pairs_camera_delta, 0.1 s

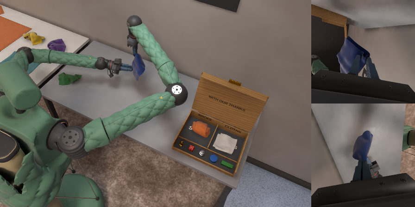R -129 -327 1659, -4 63 77, -42 69 -59, 2. L -172 -243 1811, 99 16 1, 12 -77 63, 20. Base. Camera 2258, 4 -63 -78

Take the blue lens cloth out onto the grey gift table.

R: position x=+0 y=+0 z=+0 rotation rx=+0.0 ry=+0.0 rz=-0.1 grip=-2 | L: position x=+0 y=+0 z=+0 rotation rx=-0.1 ry=+0.3 rz=-0.3 grip=-20 | base forward=+0 left=+0 turn_left=+0.0
